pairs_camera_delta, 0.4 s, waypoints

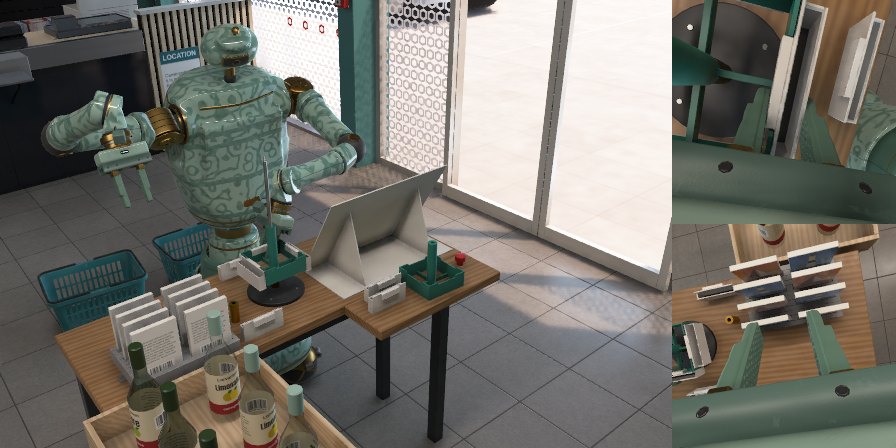R -446 -55 1512, 31 95 6, -79 29 -54, 40. L -198 79 1890, -30 93 20, -61 -34 71, 26. Base. Camera 1772, -3 -89 -46

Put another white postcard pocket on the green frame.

R: position x=+9 y=+2 z=+6 rotation rx=+0.1 ry=+3.6 rz=+1.8 | L: position x=+0 y=+0 z=+0 rotation rx=+0.6 ry=+0.6 rz=-0.2 grip=+14 | base forward=+0 left=+0 turn_left=+0.0
